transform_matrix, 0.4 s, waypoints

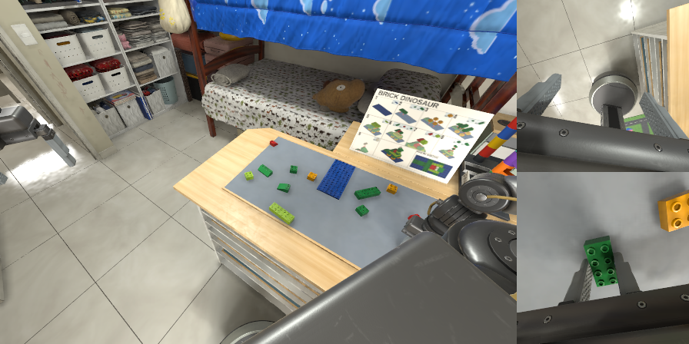R 146 -584 28, 0 0 -100, -95 -31 0, 30. L 592 259 360, 0 0 -100, 0 -100 0, 110. Base. Head -26 46. Camera 123 -35 652, 63 -30 -72, -44 -90 0
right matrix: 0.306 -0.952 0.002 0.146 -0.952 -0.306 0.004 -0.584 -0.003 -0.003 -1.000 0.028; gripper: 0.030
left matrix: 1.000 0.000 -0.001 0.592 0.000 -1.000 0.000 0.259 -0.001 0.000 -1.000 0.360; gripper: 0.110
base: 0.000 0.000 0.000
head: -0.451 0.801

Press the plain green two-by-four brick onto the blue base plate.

right matrix: 0.328 -0.945 0.000 0.176 -0.945 -0.328 -0.001 -0.588 0.001 0.000 -1.000 0.063; gripper: 0.018
left matrix: 1.000 0.000 0.000 0.592 0.000 -1.000 0.000 0.259 0.000 0.000 -1.000 0.360
